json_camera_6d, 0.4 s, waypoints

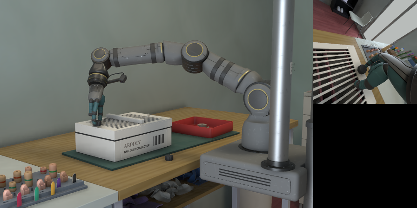R -189 51 1372, 1 99 15, -18 15 -97, 29, tips 12 12 104, 12 70 105, 5 36 62. Base. Camera 385, -1 -99 -15
{"arm": {"position": [-0.189, 0.051, 1.372], "rotation": [0.984, 0.015, -0.180, -0.180, 0.150, -0.972], "gripper": 0.029, "thumb": [0.012, 0.012, 0.104], "index": [0.012, 0.070, 0.105], "middle": [0.005, 0.036, 0.062]}, "base": [0.000, 0.000, 0.000]}

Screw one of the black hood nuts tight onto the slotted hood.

{"arm": {"position": [-0.192, 0.051, 1.376], "rotation": [0.983, 0.016, -0.183, -0.183, 0.152, -0.971], "gripper": 0.014, "thumb": [0.013, 0.012, 0.104], "index": [0.014, 0.058, 0.105], "middle": [0.005, 0.036, 0.062]}, "base": [0.000, 0.000, 0.000]}
